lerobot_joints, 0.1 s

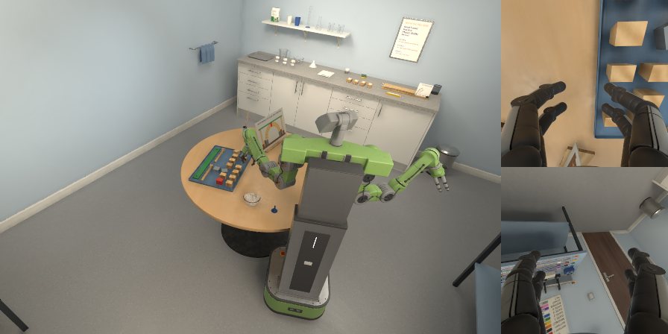R joints 70 8 67 77 129 137 68, 267 -711 343, 24 -66 -71, 94 -3 35, 126, tips 18 -74 147, 18 74 147, -18 74 147, -18 -74 147. L joints 39 9 56 51 67 -151 -74, 478 495 94, 8 -3 -100, 17 99 -1, 56, tips 18 36 147, 18 -36 147, -18 -36 147, -18 36 146. Torso joints 609. Base. Camera -1183 252 1332, 79 11 -61, 18 -98 6
{"right_j1.pos": 70.3, "right_j2.pos": 7.6, "right_j3.pos": 67.3, "right_j4.pos": 77.1, "right_j5.pos": 128.9, "right_j6.pos": 136.5, "right_j7.pos": 67.8, "right_grip.pos": 100, "right_thumb_x.pos": 18.4, "right_thumb_y.pos": -73.9, "right_thumb_z.pos": 146.7, "right_index_x.pos": 18.4, "right_index_y.pos": 73.7, "right_index_z.pos": 146.7, "right_middle_x.pos": -18.4, "right_middle_y.pos": 73.7, "right_middle_z.pos": 146.7, "right_ring_x.pos": -18.4, "right_ring_y.pos": -73.7, "right_ring_z.pos": 146.7, "left_j1.pos": 39.0, "left_j2.pos": 9.5, "left_j3.pos": 55.7, "left_j4.pos": 51.3, "left_j5.pos": 67.1, "left_j6.pos": -150.9, "left_j7.pos": -74.2, "left_grip.pos": 45, "left_thumb_x.pos": 18.3, "left_thumb_y.pos": 36.3, "left_thumb_z.pos": 146.7, "left_index_x.pos": 18.4, "left_index_y.pos": -36.0, "left_index_z.pos": 146.6, "left_middle_x.pos": -18.4, "left_middle_y.pos": -36.2, "left_middle_z.pos": 146.6, "left_ring_x.pos": -18.4, "left_ring_y.pos": 36.1, "left_ring_z.pos": 146.4, "t1.pos": 609.1, "forward.pos": 0.0, "left.pos": 0.0, "turn_left.pos": 0.0}

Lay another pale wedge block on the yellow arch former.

{"right_j1.pos": 70.3, "right_j2.pos": 8.7, "right_j3.pos": 65.4, "right_j4.pos": 78.6, "right_j5.pos": 127.9, "right_j6.pos": 137.8, "right_j7.pos": 66.9, "right_grip.pos": 100, "right_thumb_x.pos": 18.4, "right_thumb_y.pos": -73.8, "right_thumb_z.pos": 146.7, "right_index_x.pos": 18.4, "right_index_y.pos": 73.6, "right_index_z.pos": 146.7, "right_middle_x.pos": -18.4, "right_middle_y.pos": 73.6, "right_middle_z.pos": 146.7, "right_ring_x.pos": -18.4, "right_ring_y.pos": -73.6, "right_ring_z.pos": 146.7, "left_j1.pos": 44.1, "left_j2.pos": 11.3, "left_j3.pos": 55.2, "left_j4.pos": 47.2, "left_j5.pos": 61.8, "left_j6.pos": -147.7, "left_j7.pos": -81.9, "left_grip.pos": 45, "left_thumb_x.pos": 18.3, "left_thumb_y.pos": 36.5, "left_thumb_z.pos": 146.8, "left_index_x.pos": 18.4, "left_index_y.pos": -36.3, "left_index_z.pos": 146.6, "left_middle_x.pos": -18.4, "left_middle_y.pos": -35.4, "left_middle_z.pos": 146.7, "left_ring_x.pos": -18.4, "left_ring_y.pos": 36.6, "left_ring_z.pos": 146.3, "t1.pos": 609.0, "forward.pos": -0.1, "left.pos": 0.1, "turn_left.pos": 0.0}
